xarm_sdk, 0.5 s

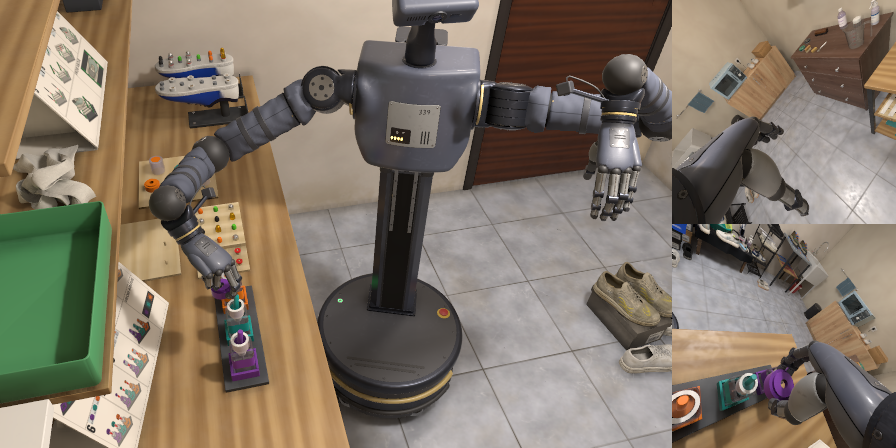R 537 -379 203, 9 1 -100, 39 92 4, 39, tips 15 19 124, 24 73 125, 6 73 125, -10 43 56, -22 42 51. L 420 354 471, 0 0 -100, -100 0 0, 96, tips 15 12 123, 21 -106 124, 4 -106 125, -13 -107 122, -28 -104 102. Base. Camera 1352 -9 1184, -73 -10 -68, -15 99 1
right.set_servo_cartesian([537.2, -379.2, 202.6, 177.4, 4.5, 156.9])
right.set_gripper_position(348)
right.move_thumb(15.5, 18.7, 124.3)
right.move_index(24.1, 72.9, 125.4)
right.move_middle(6.4, 73.1, 125.5)
right.move_ring(-10.0, 43.1, 55.8)
right.move_little(-22.0, 42.0, 50.7)
left.set_servo_cartesian([420.2, 353.6, 471.4, -180.0, 0.0, -90.0])
left.set_gripper_position(850)
left.move_thumb(15.1, 12.0, 123.1)
left.move_index(21.1, -105.7, 124.2)
left.move_middle(4.0, -106.2, 125.3)
left.move_ring(-12.5, -106.9, 121.5)
left.move_little(-28.1, -104.4, 102.2)
base.move(0.0, 0.0, 0.0)

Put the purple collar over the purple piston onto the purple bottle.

right.set_servo_cartesian([623.1, -316.0, 184.1, 179.9, 0.5, 171.0])
right.set_gripper_position(218)
right.move_thumb(17.7, 42.5, 118.4)
right.move_index(22.8, 60.8, 123.4)
right.move_middle(6.2, 61.2, 122.1)
right.move_ring(-10.3, 42.5, 56.1)
right.move_little(-21.4, 41.5, 51.0)
left.set_servo_cartesian([420.6, 354.2, 470.9, -180.0, 0.0, -90.0])
